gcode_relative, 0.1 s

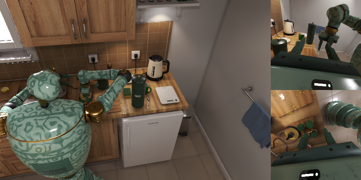R 383 -179 194, 1 -1 -100, -99 10 -1, 51. L 486 -56 298, -17 -98 1, -98 17 1, 70. Base. Camera -711 -297 1215, 73 -16 -67, -20 -98 2

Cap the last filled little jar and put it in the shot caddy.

T1 G91 G1 X0.0 Y0.1 Z0.5 A-0.2 B-0.1 C0.1 S51.3
